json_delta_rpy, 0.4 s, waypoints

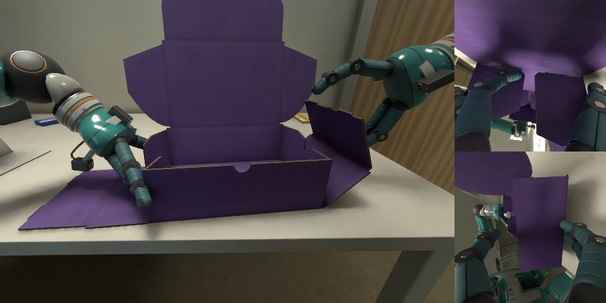R 503 -177 119, 7 84 -53, 7 -54 -84, 101, tips 0 -58 145, 12 55 145, -12 64 145. L 479 103 21, -1 -73 -69, 99 8 -10, 126, tips 0 98 132, 12 -21 143, -12 -107 124. Base. Head 0 24. Camera 190 -1 197, 91 0 -41, 0 -100 0

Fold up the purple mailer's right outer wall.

{"right": {"position": {"x": -2.8, "y": 11.3, "z": -8.3}, "rotation": {"roll": 3.3, "pitch": 1.3, "yaw": 0.9}, "grip": 0.72, "thumb": {"thumb_x": 0.0, "thumb_y": -0.4, "thumb_z": 0.0}, "index": {"index_x": 0.0, "index_y": -8.6, "index_z": 4.4}, "middle": {"middle_x": 0.0, "middle_y": -9.2, "middle_z": 2.4}}, "left": {"position": {"x": -0.6, "y": -1.8, "z": -12.2}, "rotation": {"roll": 0.9, "pitch": 0.2, "yaw": 0.8}, "thumb": {"thumb_x": 0.0, "thumb_y": -4.9, "thumb_z": 4.8}, "index": {"index_x": 0.0, "index_y": -2.5, "index_z": 2.7}, "middle": {"middle_x": 0.0, "middle_y": 3.1, "middle_z": 3.1}}, "base": {"forward": 0.0, "left": 0.2, "turn_left": 0.0}}
